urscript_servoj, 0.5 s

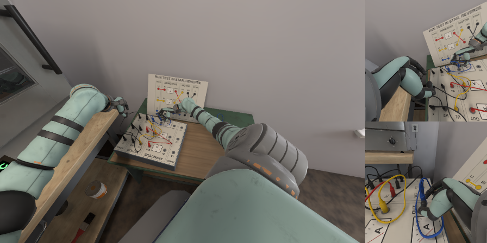R joints 22 40 -1 58 117 -68 -8, 526 -361 108, 2 71 -71, 99 8 11, 3, tips 15 28 90, 16 47 92, 6 38 52. L joints 75 1 -46 61 70 -75 57, 529 -191 288, -16 -26 -95, -85 53 0, 11, tips 14 -22 90, 14 -57 92, 6 -36 62. Torso joints 297. Base. Head -46 46. Camera 86 -61 698, 42 -50 -75, -72 -69 5
servoj([0.3911, 0.6895, -0.0236, 1.0122, 2.0503, -1.1833, -0.1429]) # right
rq_move(247) # right
set_thumb([0.015, 0.028, 0.090]) # right
set_index([0.016, 0.047, 0.092]) # right
set_middle([0.006, 0.038, 0.052]) # right
servoj([1.3103, 0.0249, -0.7977, 1.0672, 1.2143, -1.3124, 0.9984]) # left
rq_move(219) # left
set_thumb([0.014, -0.022, 0.090]) # left
set_index([0.014, -0.057, 0.092]) # left
set_middle([0.006, -0.036, 0.062]) # left
set_torso([0.297])
set_base([0.000, 0.000, 0.0000])
set_head([-0.8096, 0.8022])

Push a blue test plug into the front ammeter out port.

servoj([0.4739, 0.6603, 0.0011, 0.7999, 2.2212, -1.3499, -0.1174]) # right
rq_move(255) # right
set_thumb([0.016, 0.037, 0.085]) # right
set_index([0.017, 0.037, 0.086]) # right
set_index([0.014, -0.056, 0.091]) # left
set_middle([0.006, -0.037, 0.063]) # left
set_head([-0.8080, 0.8014])
